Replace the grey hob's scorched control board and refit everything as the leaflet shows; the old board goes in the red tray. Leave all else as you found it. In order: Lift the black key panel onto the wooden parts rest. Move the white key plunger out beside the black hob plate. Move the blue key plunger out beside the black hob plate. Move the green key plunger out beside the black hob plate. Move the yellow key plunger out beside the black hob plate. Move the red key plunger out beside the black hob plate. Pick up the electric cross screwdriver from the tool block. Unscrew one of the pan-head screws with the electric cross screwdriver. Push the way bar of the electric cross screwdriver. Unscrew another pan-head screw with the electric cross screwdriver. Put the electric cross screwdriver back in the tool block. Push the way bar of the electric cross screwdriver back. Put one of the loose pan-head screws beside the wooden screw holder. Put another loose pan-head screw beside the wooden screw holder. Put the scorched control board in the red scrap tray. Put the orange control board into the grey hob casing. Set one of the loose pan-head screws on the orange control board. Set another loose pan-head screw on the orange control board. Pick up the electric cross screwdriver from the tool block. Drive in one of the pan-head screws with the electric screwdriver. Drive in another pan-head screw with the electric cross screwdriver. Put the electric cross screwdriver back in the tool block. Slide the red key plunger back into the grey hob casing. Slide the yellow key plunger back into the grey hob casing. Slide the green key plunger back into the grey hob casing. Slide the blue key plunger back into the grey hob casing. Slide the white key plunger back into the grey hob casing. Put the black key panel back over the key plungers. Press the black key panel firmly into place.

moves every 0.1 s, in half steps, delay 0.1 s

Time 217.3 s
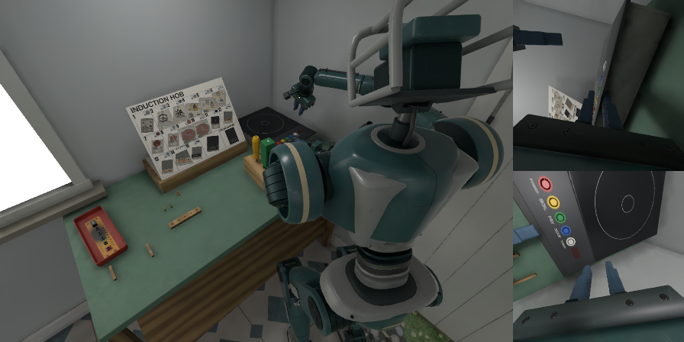C543 R547648510495591540442464574026e611596443 L543672484438501579500600499016e520665391

hold
R500498498500500500524 L500498498500500502534
R497484494 L505504493
R492464491 L513514483
R487444486 L528500464
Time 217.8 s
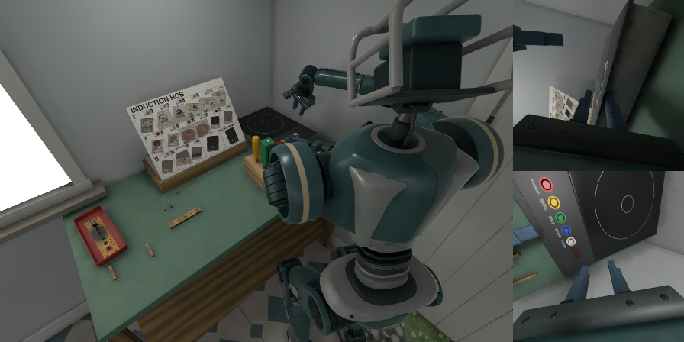C543 R547647509495591541443464574039e611596443 L543672483438500579500600499030e520665391

R484430483 L539480448
R487436484 L537470450
R489456488 L530474464
R495480495 L515484483
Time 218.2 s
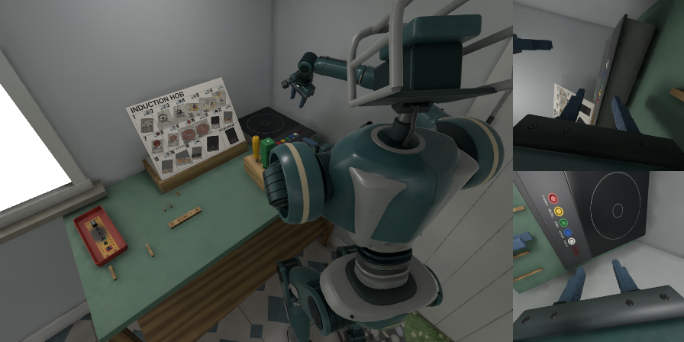C543 R544635507495591541443464574050e610589442 L550670475438500579500600499050e523667387

hold
L500500500
R500500500
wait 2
L502498498
